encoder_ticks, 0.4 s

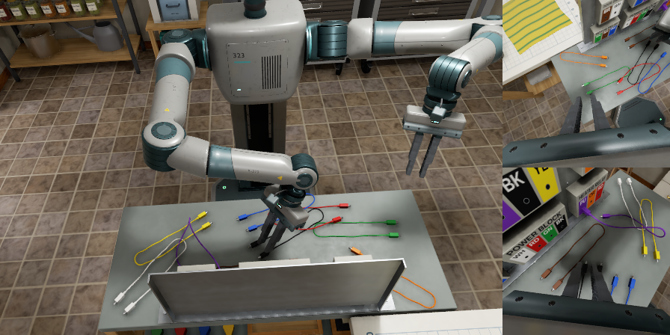R joints 93 5 -102 92 77 -100 143, 621 -11 60, 25 -38 -89, -83 -56 0, 22. L joints 118 74 -100 122 97 -84 28, 526 390 227, 29 -11 -95, -34 -94 0, 22. Torso joints 685. Base. Camera 1130 -25 1002, -64 -1 -77, 4 100 -5
3109,2102,890,3092,2918,909,3672,22,3388,2887,913,3431,3152,1087,2369,22,685,0,0,2048

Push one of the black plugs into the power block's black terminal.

3071,2091,872,3065,2897,926,3709,22,3390,2886,914,3430,3154,1084,2369,22,684,0,0,2048
